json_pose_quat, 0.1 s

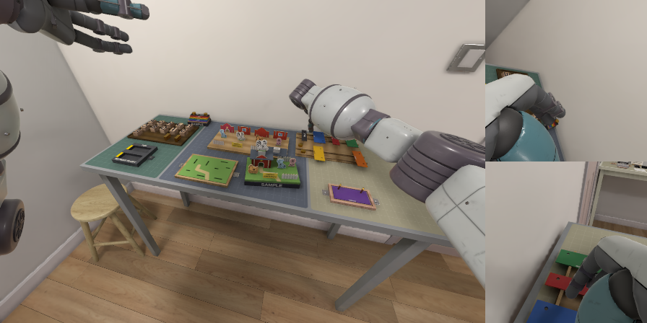R 1048 -248 51, 42 -5 -90, -12 -99 0, 36, tips 22 19 153, 22 97 154, 9 54 93. L 657 299 446, 76 -62 -21, -54 -77 33, 119, tips 21 14 152, 30 -130 154, 6 -130 154. Base. Camera 250 12 454, 78 11 -62, 14 -99 0
{"right": {"position": [1.048, -0.248, 0.051], "rotation": [0.012, 0.974, -0.059, 0.218], "gripper": 0.036, "thumb": [0.022, 0.019, 0.153], "index": [0.022, 0.097, 0.154], "middle": [0.009, 0.054, 0.093]}, "left": {"position": [0.657, 0.299, 0.446], "rotation": [0.309, 0.766, -0.131, 0.548], "gripper": 0.119, "thumb": [0.021, 0.014, 0.152], "index": [0.030, -0.130, 0.154], "middle": [0.006, -0.130, 0.154]}, "base": [0.000, 0.000, 0.000]}

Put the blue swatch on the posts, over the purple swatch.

{"right": {"position": [1.047, -0.248, 0.044], "rotation": [0.013, 0.974, -0.058, 0.218]}}
